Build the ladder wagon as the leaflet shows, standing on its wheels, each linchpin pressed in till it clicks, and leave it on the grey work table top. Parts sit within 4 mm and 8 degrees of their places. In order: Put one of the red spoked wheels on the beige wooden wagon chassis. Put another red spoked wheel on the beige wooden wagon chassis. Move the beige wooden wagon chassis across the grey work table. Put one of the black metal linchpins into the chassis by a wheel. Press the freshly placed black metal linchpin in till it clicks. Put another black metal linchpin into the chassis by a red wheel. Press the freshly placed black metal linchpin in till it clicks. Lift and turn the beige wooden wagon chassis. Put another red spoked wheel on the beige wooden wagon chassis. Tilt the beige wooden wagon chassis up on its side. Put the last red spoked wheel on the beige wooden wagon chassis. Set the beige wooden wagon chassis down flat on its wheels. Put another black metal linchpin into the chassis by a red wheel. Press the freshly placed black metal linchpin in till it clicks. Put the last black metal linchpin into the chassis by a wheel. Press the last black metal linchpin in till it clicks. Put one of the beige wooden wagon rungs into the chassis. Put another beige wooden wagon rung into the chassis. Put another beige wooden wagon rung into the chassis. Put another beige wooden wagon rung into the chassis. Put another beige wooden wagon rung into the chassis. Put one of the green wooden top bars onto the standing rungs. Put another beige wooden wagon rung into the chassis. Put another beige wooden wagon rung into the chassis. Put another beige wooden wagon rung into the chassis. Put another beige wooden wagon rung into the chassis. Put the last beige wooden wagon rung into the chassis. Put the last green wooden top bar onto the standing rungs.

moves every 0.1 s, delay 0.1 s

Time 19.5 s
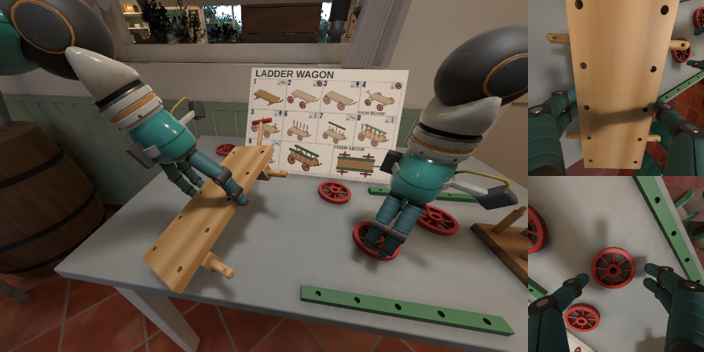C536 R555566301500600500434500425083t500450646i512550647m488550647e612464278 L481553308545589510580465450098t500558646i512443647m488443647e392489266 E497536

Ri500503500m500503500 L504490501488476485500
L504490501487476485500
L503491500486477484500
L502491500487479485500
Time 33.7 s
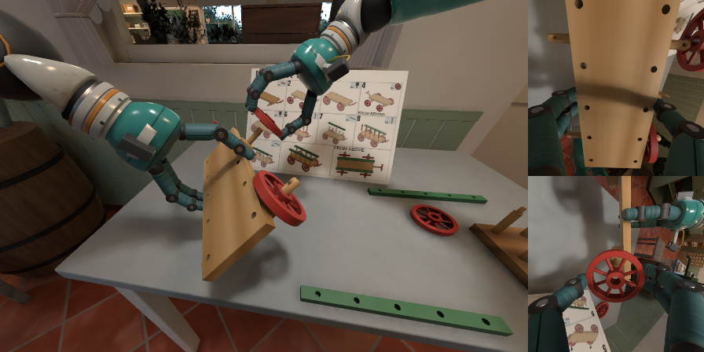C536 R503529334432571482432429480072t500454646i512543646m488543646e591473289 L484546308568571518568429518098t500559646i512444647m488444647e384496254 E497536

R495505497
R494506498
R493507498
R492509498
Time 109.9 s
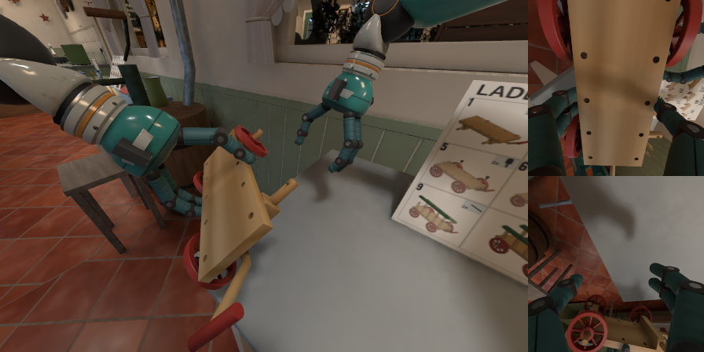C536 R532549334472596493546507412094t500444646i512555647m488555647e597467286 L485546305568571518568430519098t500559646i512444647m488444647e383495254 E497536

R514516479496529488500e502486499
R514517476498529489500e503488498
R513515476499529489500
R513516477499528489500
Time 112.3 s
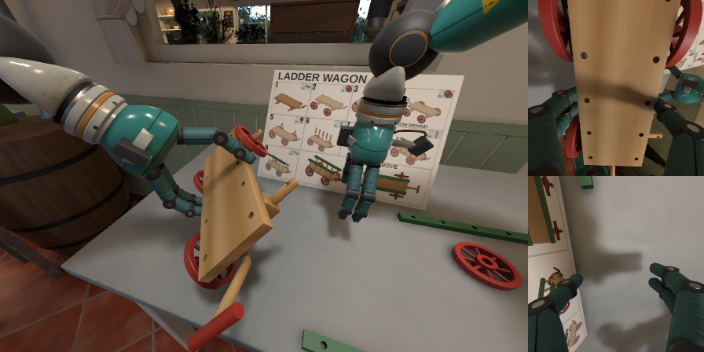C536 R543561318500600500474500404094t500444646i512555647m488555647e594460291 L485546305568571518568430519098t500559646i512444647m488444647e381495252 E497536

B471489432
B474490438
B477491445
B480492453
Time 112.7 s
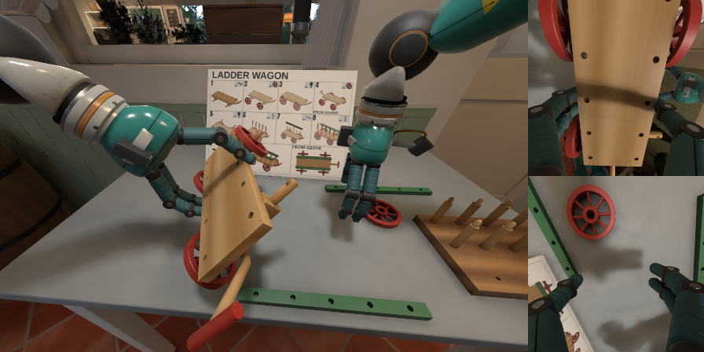C536 R543561318500600500474500404094t500444646i512555647m488555647e595460290 L485546305568571518568430519098t500559646i512444647m488444647e382495253 E497536

B485494463
B490495474
B494497485
hold
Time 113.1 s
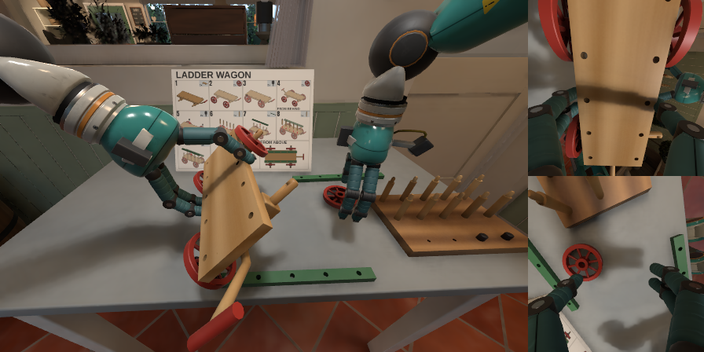C535 R543561318500600500474500404094t500444646i512555647m488555647e597460287 L485546305568571518568430519098t500559646i512444647m488444647e383495254 E497536

hold
hold
hold
hold
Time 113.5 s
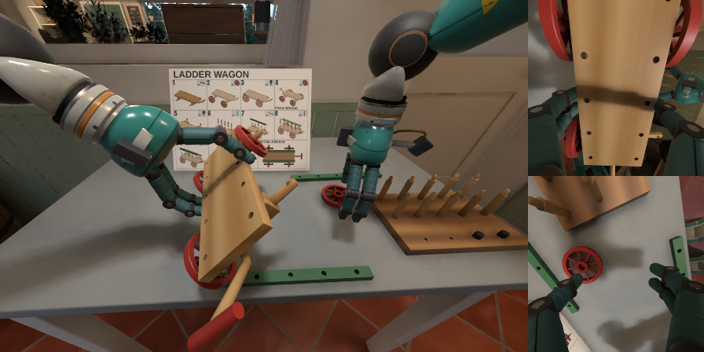C536 R543561318500600500474500404094t500444646i512555647m488555647e597460286 L485546305568571518568430519098t500559646i512444647m488444647e384495254 E497536

hold
hold
R503500509
R507501520
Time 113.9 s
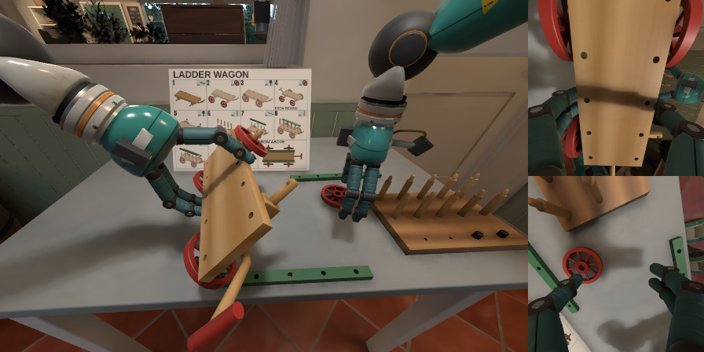C536 R543561318500600500474500403094t500444646i512555647m488555647e597460286 L485546305568571518568430519098t500559646i512444647m488444647e383495254 E497536

R511502528
R512504531
R508510524
R504515512
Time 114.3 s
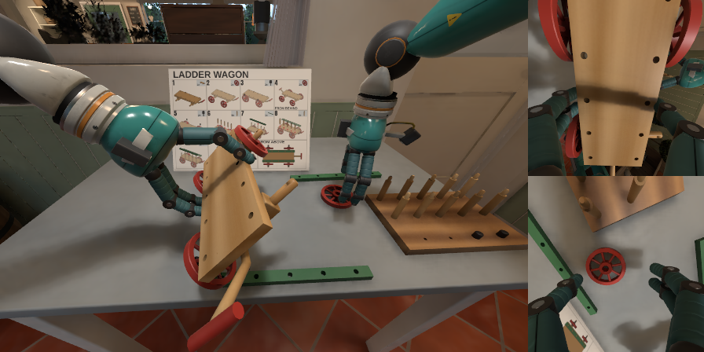C536 R548563330500600500474500404094t500444646i512555647m488555647e596464287 L485546305568571518568430519098t500559646i512444647m488444647e383495254 E497536

R502510505
hold
hold
hold
R498506502501501500500
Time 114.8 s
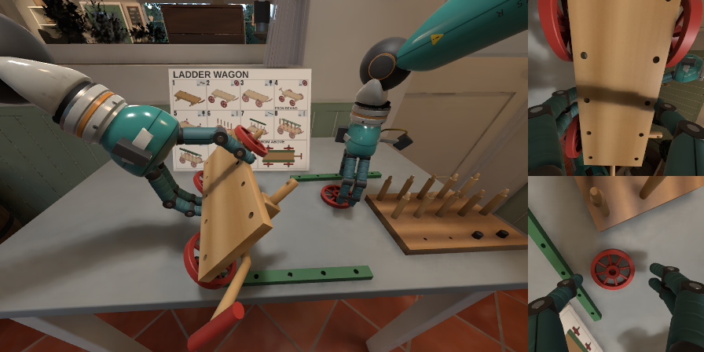C536 R548566332500600500474500403094t500444646i512555647m488555647e594468288 L485546305568571518568430519098t500559646i512444647m488444647e383495254 E497536

R497513504
R497516503
R498515502
R499514501
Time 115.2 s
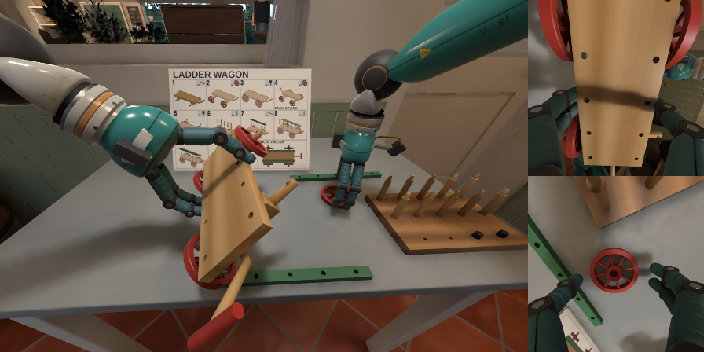C536 R547571334500600500473500404094t500444646i512555647m488555647e592471289 L485546305568571518568430519098t500559646i512444647m488444647e383495254 E497536

R500512501t500505500i500496500m500496500
R500508500t500513500i500488500m500488500
Ri500488500
Ri500488500m500488500
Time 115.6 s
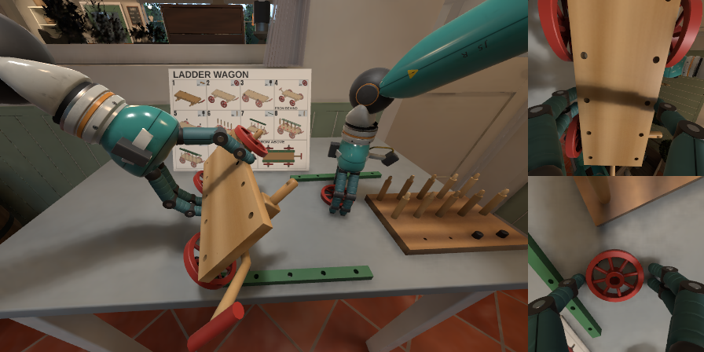C536 R547576334500600500473500404079t500452646i512549647m488548647e590475289 L485546305568571518568430519098t500559646i512444647m488444647e383495254 E497536

Rt500494500i500499500m500500499
R500501500t500504500i500493500m500493500
Rt500517499i500486499m500487499
Rt500527497i500478498m500479498
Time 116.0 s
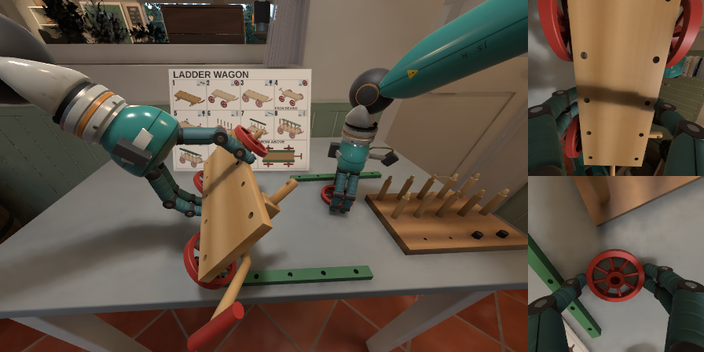C536 R547576334500600500473500404077t500451646i512545646m488544646e590475289 L485546305568571518568430519098t500559646i512444647m488444647e383495254 E497536

Rt500524497
Rt500528495i500474496m500474496
Rm500475496
R500499500
R501490500500501501500
R500480500500503503500
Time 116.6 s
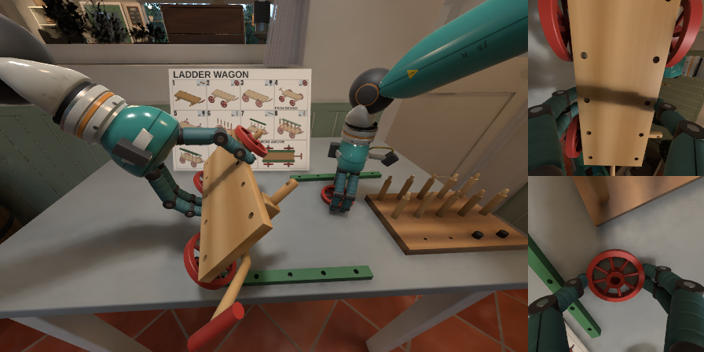C536 R547575334500600500473500404072t500454646i512543646m488542646e590475289 L485546305568571518568430519098t500559646i512444647m488444647e383495254 E497536

R498473498498508506500
R495471494496512508500
R491472490495513509500
R487474486495513509500
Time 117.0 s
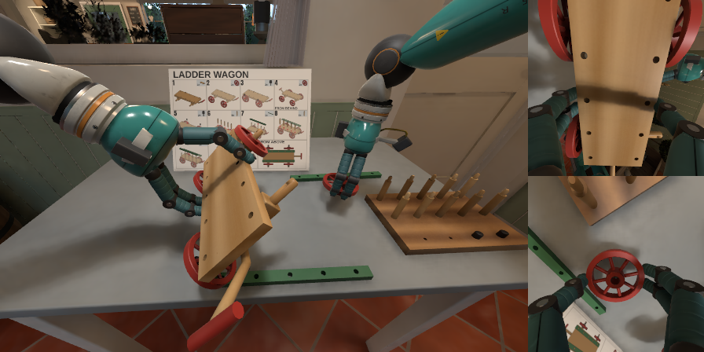C536 R545563332490599497460493408072t500454646i512542646m488542647e596469287 L485546305568571518568430519098t500559646i512444647m488444647e383495254 E497536

R485475483494514510500e513486493
R485474483494514510500
R485474483494514510500
R484475483493513510500
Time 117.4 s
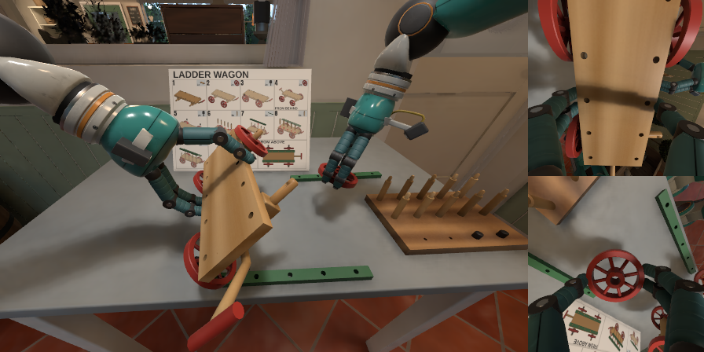C536 R538552325475596492444479420072t500454646i512542646m488542647e602463284 L485546305568571518568429519098t500559646i512444647m488444647e383495254 E497536

R484475484493513510500
R485475484492513509500
R485475483491512509500
R485475483490512509500
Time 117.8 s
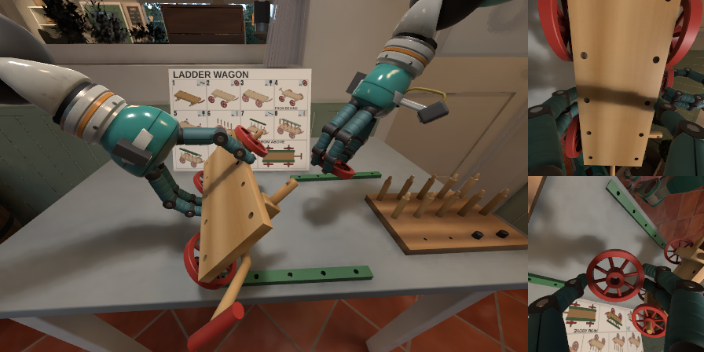C536 R531541317460591488433462436072t500454646i512542646m488542647e608459280 L485546305568571518568430519098t500559646i512444647m488444647e383495254 E497536

R484475483490512509500
R484475483490512509500
R485476484490512509500
R485478484490512509500
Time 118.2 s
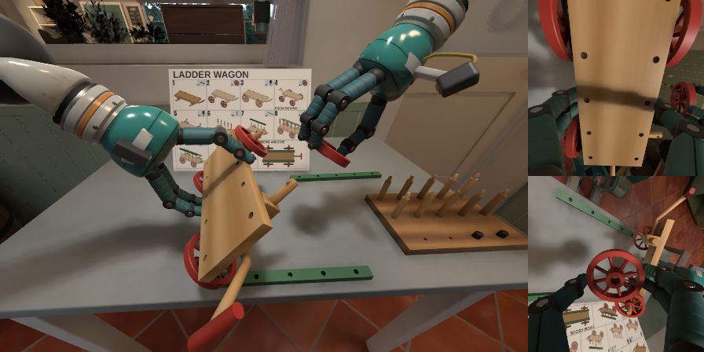C536 R523528308444581484429443459072t500454646i512542646m488542647e613456275 L485546305568571518568429519098t500559646i512444647m488444647e383495254 E497536

R483487486490511508500
R483497488489510508500
R485506492491508507500
R489509496494505505500
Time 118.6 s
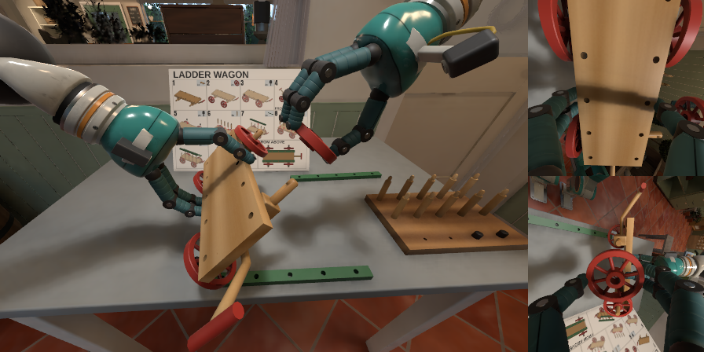C536 R516525303434573482431431478072t500454646i512542646m488542647e615457274 L485546305568571518568430519098t500559646i512444647m488444647e383495254 E497536

R494506498497502502500
R498502500499501501500
hold
hold
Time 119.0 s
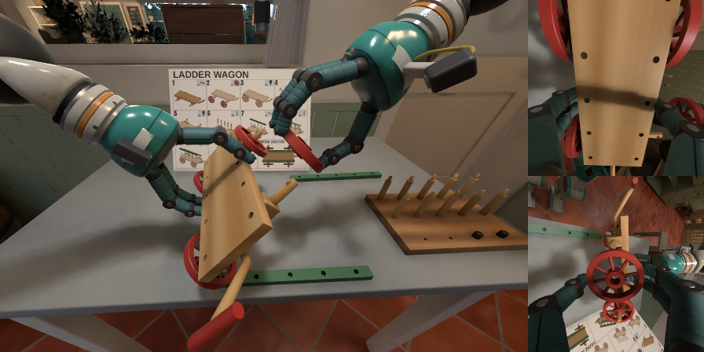C536 R514527303431570481432428484072t500454646i512542646m488542647e614460275 L485546305568571518568430519098t500559646i512444647m488444647e383495254 E497536

R500502491
R501503482501499499500
R501504478
R501504478501500499500
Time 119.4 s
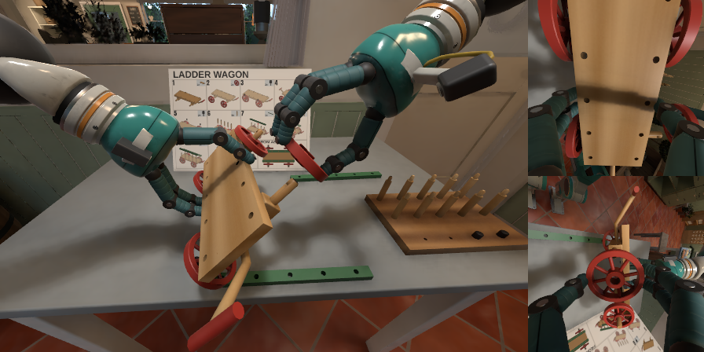C536 R514528298431570481432429482072t500454646i512542646m488542647e615459274 L485546305568571518568430519098t500559646i512444647m488444647e383495254 E497536

R499505485
R497505492500500499500
R496505496
R495504498
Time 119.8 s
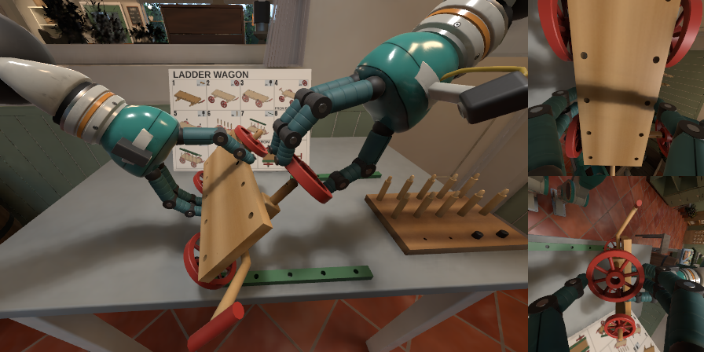C536 R514531292432571482431430482072t500454646i512542646m488542647e616458273 L485546305568571518568430519098t500559646i512444647m488444647e383495254 E497536

R494506498
R493507498
R492508498
R491509497
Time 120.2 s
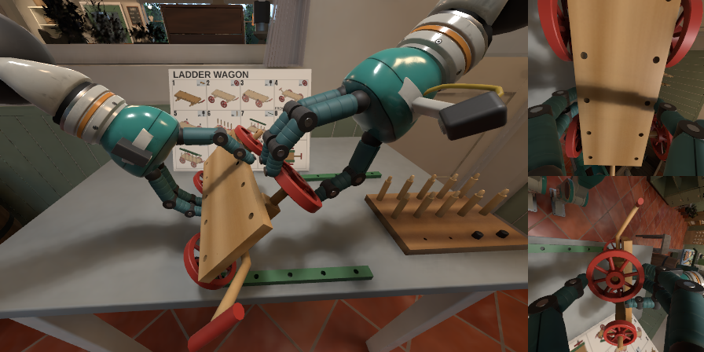C536 R511533291432571482431430482072t500454646i512542646m488542647e614459275 L485546305568571518568430519098t500559646i512444647m488444647e383495254 E497536

R491510497
R491509497
R495505499
hold
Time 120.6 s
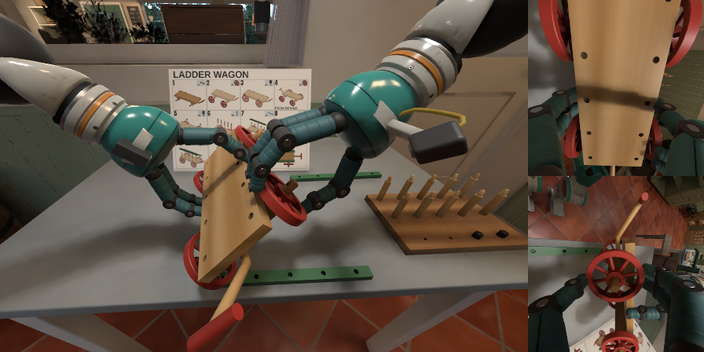C536 R507537290432571482431430482072t500454646i512542646m488542647e610461278 L485546305568571518568430519098t500559646i512444647m488444647e383495254 E497536

hold
R500500499
Rt500522497i500482498m500482498
R500500500t500508500i500494500m500494500
R501499500t500499500i500501500m500501500
R501499500t500498500i500502500m500502500
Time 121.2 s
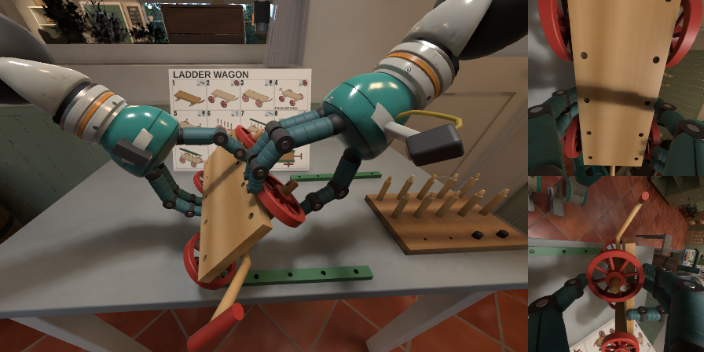C536 R507537290432572482431430482072t500453646i512543647m488543647e610461279 L485546305568571518568430519098t500559646i512444647m488444647e383495254 E497536

Rt500497500i500503500m500503500
Rt500496500i500504500m500504500
Rt500491500i500510500m500511500
Rt500494500m500509500
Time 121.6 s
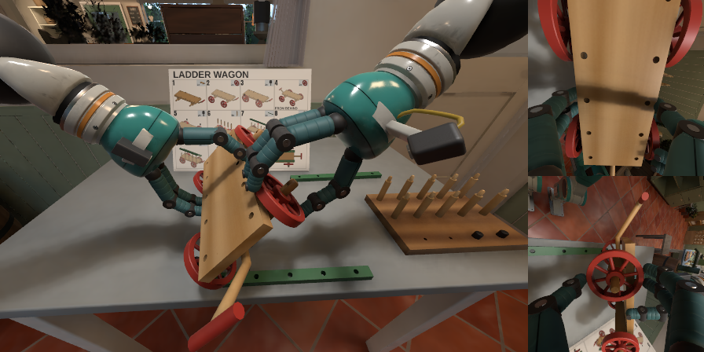C536 R507537290432572482431430482079t500449646i512546647m488546647e610461279 L485546305568571518568430519098t500559646i512444647m488444647e383495254 E497536

hold
hold
R508492502 L501500503503505504500
R517484504500500499500t500508500i500496500m500496500 L502500506507511508500
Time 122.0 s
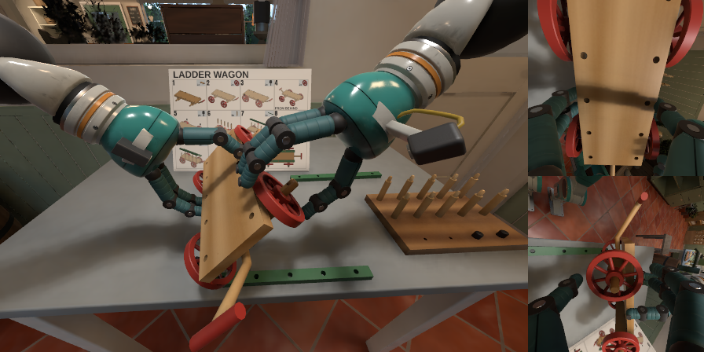C536 R507537290432572482431430482094t500444646i512554647m488554647e610461278 L485546305568571518568430519098t500559646i512444647m488444647e383495254 E497536

R526481508501500495500t500514500i500488500m500489500 L504500509510517511500
R533485510503500490500t500512500i500488500m500488500 L504502512513520514500
R537495512503500487500i500488500m500488500 L505503513514522516500
R538505514503499487500t500503500i500488500m500488500 L505503513513523517500
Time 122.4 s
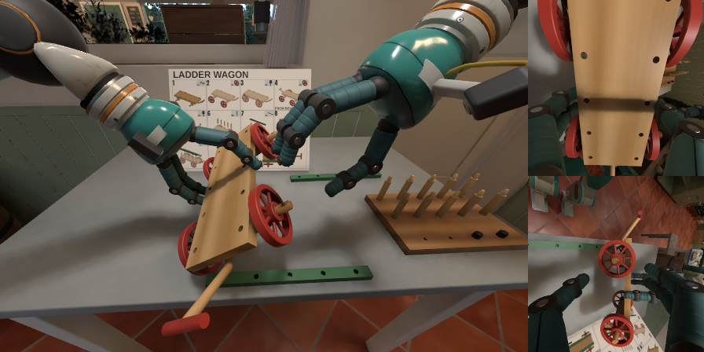C536 R518530294438577484425436481073t500455646i512545647m488546647e616454273 L486547309559579514580441492098t500559646i512444647m488444647e389493261 E497536

R539510515503499487500t500503500i500488500m500488500 L505502513512524516500
R540510515503500487500t500505500i500488500m500488500 L504502513510526515500
R540510515503500487500t500511500i500488500m500488500e502490495 L504502513508527515500
R540511515503500486500t500512500i500488500m500488500 L505503512508527515500
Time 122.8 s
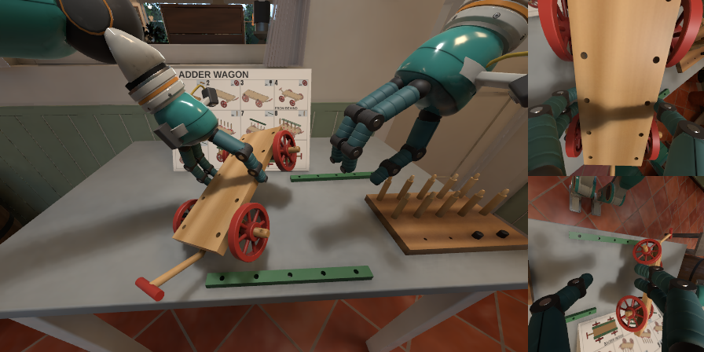C536 R536534300455588488415453477056t500459646i512532647m488532647e619450269 L487550315543590509581466452098t500559646i512444647m488444647e399488271 E497536

R540511515504500486500t500512500i500495500m500494500 L504506509507527514500
R540511515504500487500t500513500i500495500m500494500 L503508507505527513500
R539510515503500487500t500504499i500496499m500496499 L502510503503528513500
R539511515503500487500t500511496i500488497m500488497 L502511501503529513500
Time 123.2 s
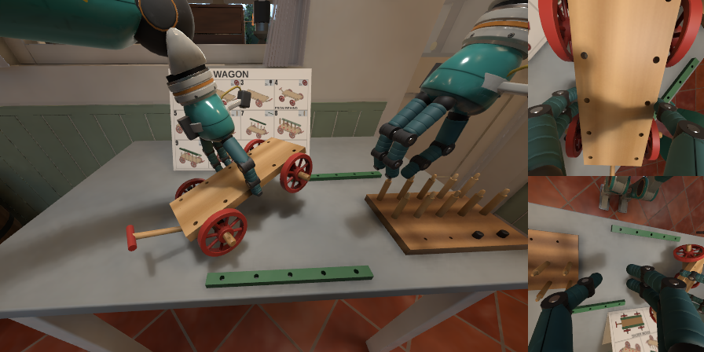C536 R554539308473596493407472475031t500474646i512522647m488522647e620447267 L489553319526597504558488419098t500559646i512445647m488444647e411485279 E497536

R539511515504500487500t500504499i500498500m500498500 L502512500502528512500
R539511514503500487500t500510498i500496499m500495499 L501512500501526512500
R532508512503500489500t500499501i500504501m500504501 L501510500501522510500
R524506508502500492500t500498502i500503501e497498502 L501506500501516507500
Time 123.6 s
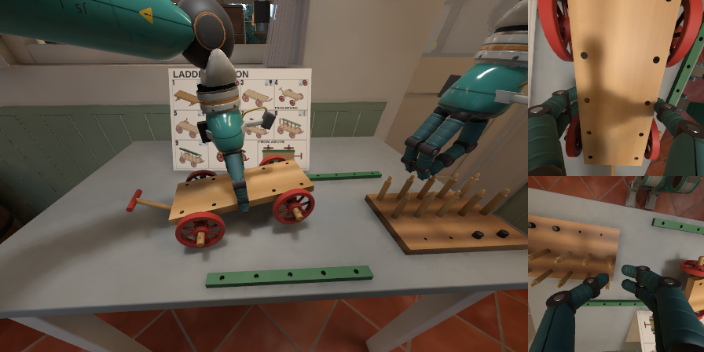C536 R572544315492600498404492474016t500482644i512516646m488515646e620448267 L489559320507600499520497402098t500559646i512444647m488444647e422484283 E497536

R512503504501501495500t500496502 L500502500501508503500
R503501501 L500499500501502501500
hold
hold
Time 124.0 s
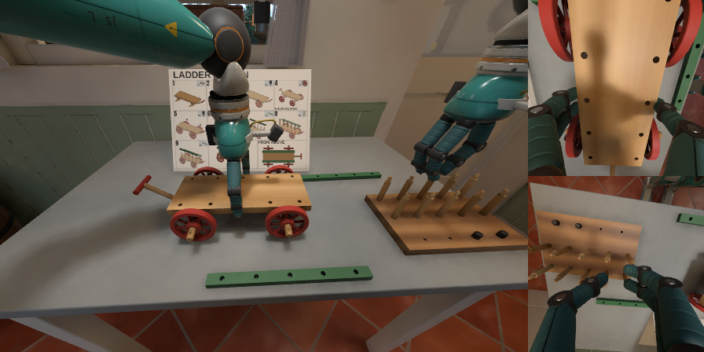C536 R579546317500600500403500475021t500480646i512518647m488518646e619447268 L489561320501600499505499400098t500560646i512444647m488444647e426484284 E497536

hold
hold
R499500500
hold
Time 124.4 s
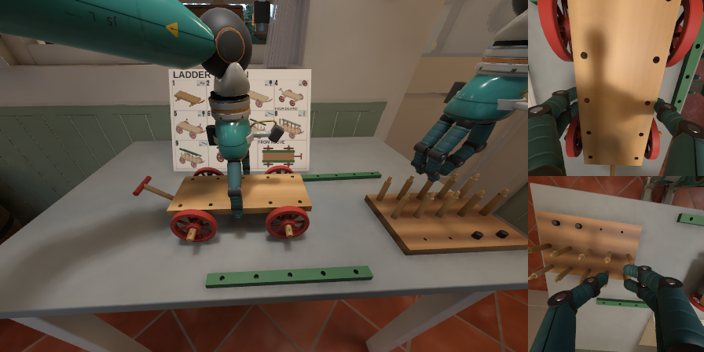C536 R579546317500600500403500475021t500480646i512518647m488518646e619447268 L489561320500600499505499400098t500560646i512444647m488444647e426484284 E497536

hold
hold
L500500500
L500502500
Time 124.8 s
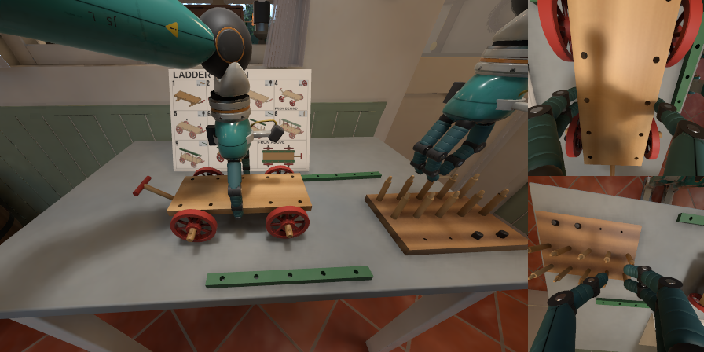C536 R578546317500600500403500475021t500480646i512518647m488518646e619447268 L489561320501600499505499400098t500560646i512444647m488444647e426484284 E497536

L500503500
L500503500
L500503500
L500504499
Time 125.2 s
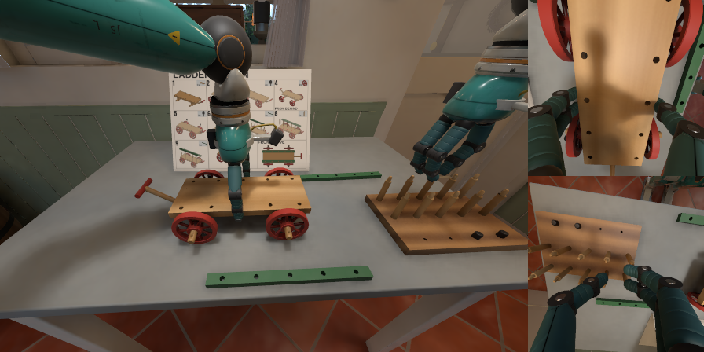C536 R578546317500600500403500475021t500480646i512518647m488518646e619447268 L489563320501600499505499400098t500560646i512444647m488444647e426485284 E497536

L500504500
L500504500
L499498500
hold
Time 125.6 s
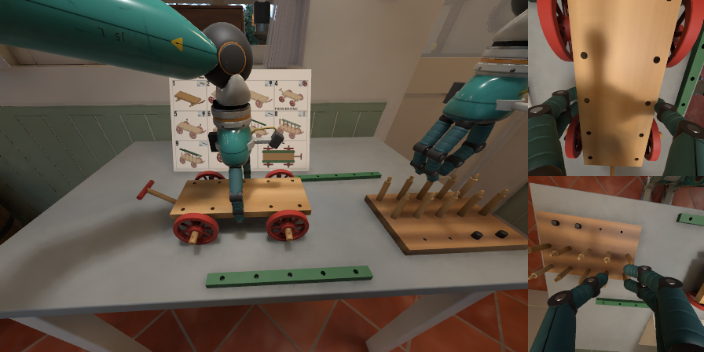C536 R578546317500600500403500475021t500480646i512518647m488518646e619447268 L489564320501600499505499400098t500560646i512445647m488444647e427485284 E497536

hold
hold
hold
L500499500
L500500500t500486501i500511501m500511501
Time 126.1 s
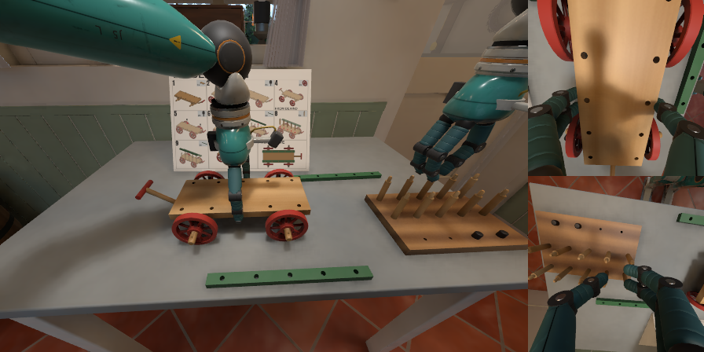C536 R578546317500600500403500475021t500480646i512518647m488518646e619447268 L489564320501600499505499400098t500560646i512445647m488444647e427485284 E497536

Lt500499500i500501500m500501500
Lt500501500i500499500m500499500
Lt500502500i500497500m500497500
Lt500503500i500497500m500497500
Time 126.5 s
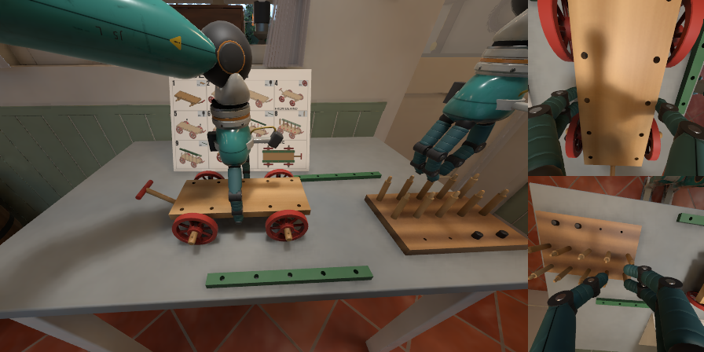C536 R578546317500600500403500475021t500480646i512518647m488518646e619447268 L489564320501600499505499400103t500562645i512442647m488442647e427485284 E497536

Lt500506500i500493500m500493500
Lt500506500i500492500m500492500
hold
Lt500501500
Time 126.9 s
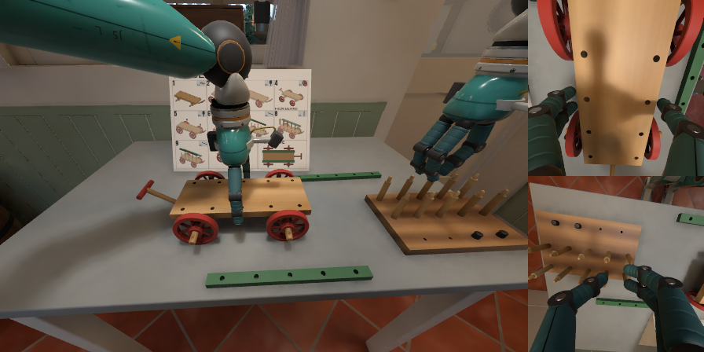C536 R578546317500600500403500475021t500480646i512518647m488518646e619447268 L489564320501600499505499400116t500568645i512435647m488435647e427485284 E497536

Li500499500m500499500
hold
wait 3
R510504495500499500500t500501500i500499500 L500490500
R521510489 L498478500500499500500
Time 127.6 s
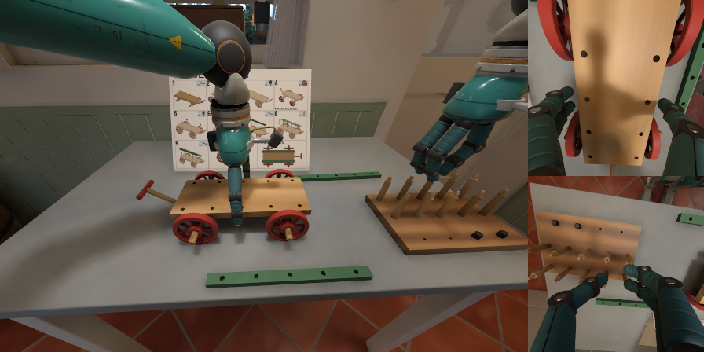C536 R579546317500600500403500475021t500480646i512518647m488518646e619447268 L489563320501600499505499400119t500569645i512433647m488433647e427485284 E497536

R532515483500498500500 L491471499500496500500
R538519480500497500500 L481471497500493500500
R538523480501497500500 L467480494500492500500
R534526482501496500500 L455491493500492500500
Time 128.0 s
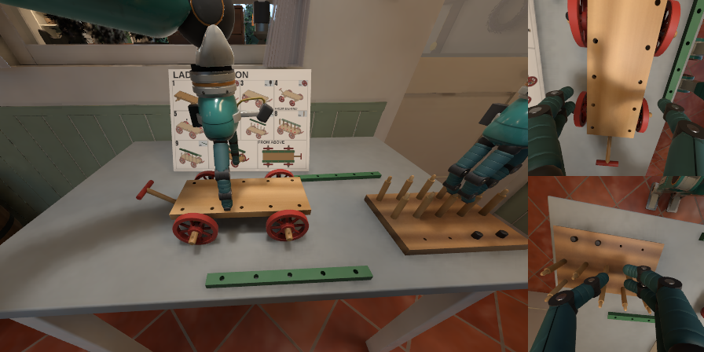C536 R595555309500600500404500471020t500481646i512518646m488518646e628451258 L480551318501600500514500401119t500569645i512433647m488433647e416477282 E497536

R523527488 L450497492499491500500
R510523495500498500500 L450497493499491500500
R503514499 L450497493500491500500
L451497492500491500500
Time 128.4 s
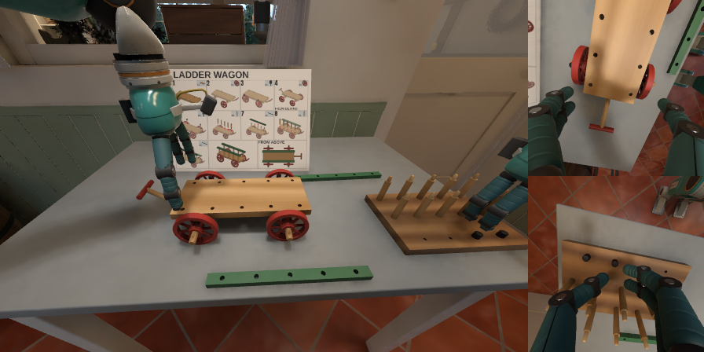C536 R602564305499600500405499467020t500481646i512518646m488518646e629454257 L461549315501600500526500403119t500569645i512433647m488433647e402475276 E497536

L451496492500492501500
L450497492499492501500
L450497492499491500500
L450497492500491500500
